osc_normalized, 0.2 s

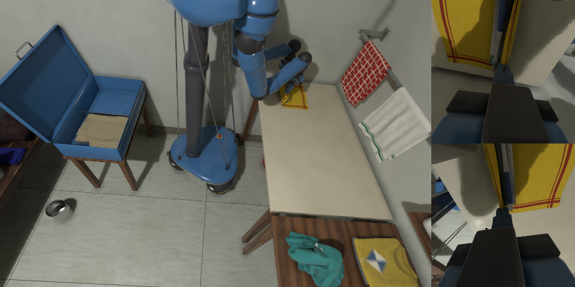R 444 86 369, -3 0 -100, 100 0 -3, 2. L 440 225 359, 7 0 -100, -100 0 -7, 2. Base. Camera -56 -966 1215, 6 58 -81, 99 3 10

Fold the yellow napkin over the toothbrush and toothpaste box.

[0.060, -0.003, -0.015, 0.007, 0.048, -0.001, 0.96, 0.048, 0.003, 0.002, -0.005, 0.013, 0.000, 0.89, 0.000, 0.000, 0.000]
